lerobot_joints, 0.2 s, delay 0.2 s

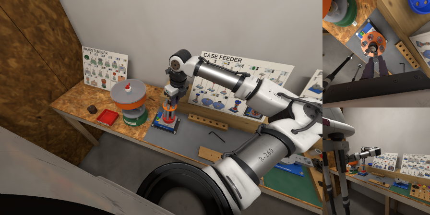R joints 45 100 -82 119 103 -92 14, 639 113 222, 0 0 -100, 87 -49 0, 14. Torso joints 657. Base. Camera 242 29 663, 60 24 -77, 37 -93 0
{"j1.pos": 44.9, "j2.pos": 100.0, "j3.pos": -81.7, "j4.pos": 119.1, "j5.pos": 103.0, "j6.pos": -92.4, "j7.pos": 14.3, "grip.pos": 13, "t1.pos": 657.4, "forward.pos": 0.0, "left.pos": 0.0, "turn_left.pos": 0.0}

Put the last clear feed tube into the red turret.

{"j1.pos": 44.9, "j2.pos": 99.4, "j3.pos": -82.9, "j4.pos": 119.6, "j5.pos": 101.8, "j6.pos": -91.5, "j7.pos": 14.5, "grip.pos": 8, "t1.pos": 656.5, "forward.pos": 0.0, "left.pos": 0.1, "turn_left.pos": 0.0}
